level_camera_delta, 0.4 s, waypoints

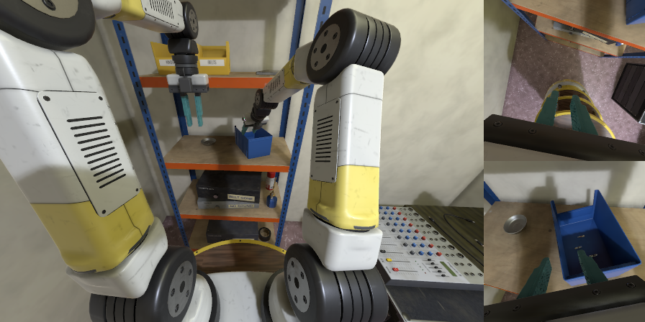R 37 314 810, -22 74 64, 94 -1 34, 50. L -159 175 535, 0 100 0, 100 0 1, 24. Camera 476, 0 52 85, 100 0 0

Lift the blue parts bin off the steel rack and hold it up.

R487511520507498501501 L500500500
